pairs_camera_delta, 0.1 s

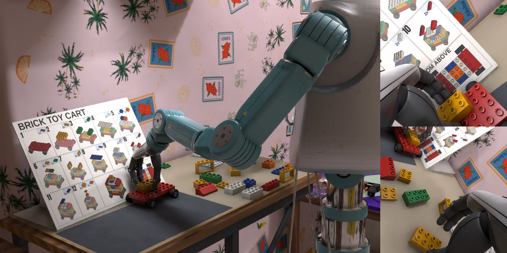R 160 80 1794, 2 97 23, -99 0 11, 42, tips 15 18 124, 24 75 125, 6 75 125. L -124 161 1597, 2 97 23, 78 13 -61, 42, tips 15 -18 124, 24 -75 125, 6 -75 125. Base. Camera 585, -2 -97 -23

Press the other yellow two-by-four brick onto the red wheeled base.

R: position x=+0 y=+0 z=+0 thumb thumb_x=+0 thumb_y=-1 thumb_z=+0 index index_x=+0 index_y=+0 index_z=+0 middle middle_x=+0 middle_y=+0 middle_z=+0 | L: position x=+0 y=+0 z=+0 rotation rx=+0.1 ry=+0.0 rz=+0.1 grip=-1 thumb thumb_x=+0 thumb_y=-2 thumb_z=+0 index index_x=+0 index_y=+2 index_z=+0 middle middle_x=+0 middle_y=+2 middle_z=+0 | base forward=+0 left=+0 turn_left=+0.0
